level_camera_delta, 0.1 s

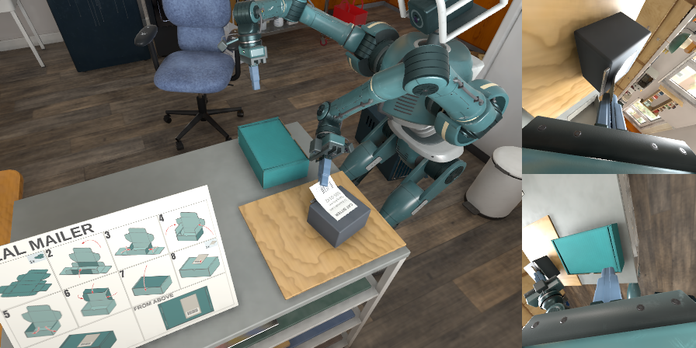R -14 552 923, 12 95 -28, -35 31 89, 0. L 169 647 594, -16 42 -89, 34 -83 -45, 0. Base. Camera 757, 0 72 69, 100 0 0

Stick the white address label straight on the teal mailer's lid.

R500500500500500500501 L499472502501500500499 B500500500
